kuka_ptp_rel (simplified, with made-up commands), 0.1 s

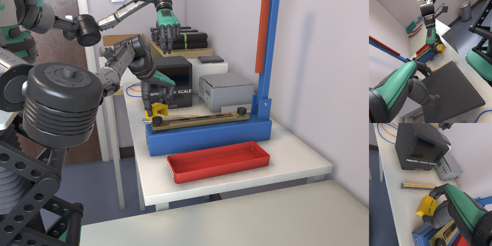R joints 65 42 -75 120 47 -65 36, 433 -11 87, -1 0 -100, 75 66 -1, 46, tips 15 17 124, 24 78 125, 6 78 125, -10 43 56, -22 42 51. L joints 61 44 -28 83 94 -103 -59, 511 249 218, -1 0 -100, -2 100 0, 61, tips 15 -9 124, 24 -85 126, 6 -85 125, -10 -40 66, -22 -39 60. Torso joints 259. Base. Camera 322 -802 406, 22 88 -42, 97 -25 -1

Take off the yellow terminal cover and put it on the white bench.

R: PTP_REL {A1 -1.39, A2 -1.20, A3 -0.60, A4 -0.36, A5 -4.12, A6 -1.65, A7 4.29}
R: GRIP(31.8)
